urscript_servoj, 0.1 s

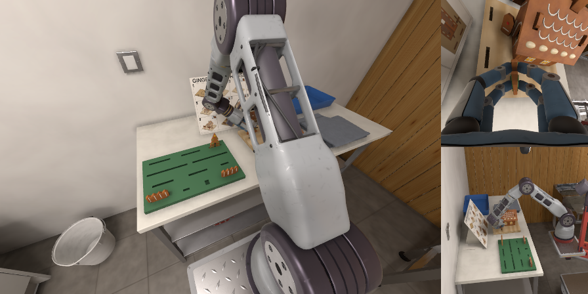R joints 4 44 98 -53 67 -161, 804 -220 76, -25 -72 -65, -92 -3 39, 3, tips 19 -9 146, 18 10 146, -18 10 146, -18 -9 147. Torso joints 406. Base. Camera 290 159 531, 67 -27 -69, -38 -93 0
servoj([0.0664, 0.7691, 1.7181, -0.9256, 1.1704, -2.8021])
rq_move(249)
set_thumb([0.019, -0.009, 0.146])
set_index([0.018, 0.010, 0.146])
set_middle([-0.018, 0.010, 0.146])
set_ring([-0.018, -0.009, 0.147])
set_torso([0.406])
set_base([0.000, 0.000, 0.0000])

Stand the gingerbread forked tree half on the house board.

servoj([0.0665, 0.7785, 1.7182, -0.9287, 1.1643, -2.7933])
rq_move(255)
set_thumb([0.019, -0.001, 0.142])
set_index([0.018, -0.002, 0.141])
set_middle([-0.018, -0.002, 0.140])
set_ring([-0.018, 0.006, 0.140])
